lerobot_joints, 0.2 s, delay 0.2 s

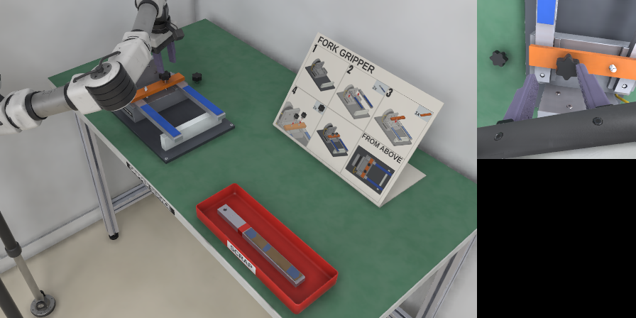R joints 35 109 -81 97 -74 93 117, 740 142 134, 8 2 -100, -80 -60 -7, 50. Torso joints 595. Base. Camera 438 -1140 949, 28 68 -68, 92 -38 0
{"j1.pos": 35.3, "j2.pos": 108.7, "j3.pos": -80.9, "j4.pos": 96.5, "j5.pos": -73.5, "j6.pos": 93.4, "j7.pos": 116.8, "grip.pos": 45, "t1.pos": 594.8, "forward.pos": 0.0, "left.pos": 0.0, "turn_left.pos": 0.0}

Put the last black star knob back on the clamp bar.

{"j1.pos": 31.5, "j2.pos": 106.0, "j3.pos": -80.5, "j4.pos": 92.6, "j5.pos": -80.4, "j6.pos": 91.1, "j7.pos": 79.8, "grip.pos": 45, "t1.pos": 594.7, "forward.pos": 0.0, "left.pos": -0.1, "turn_left.pos": 0.0}
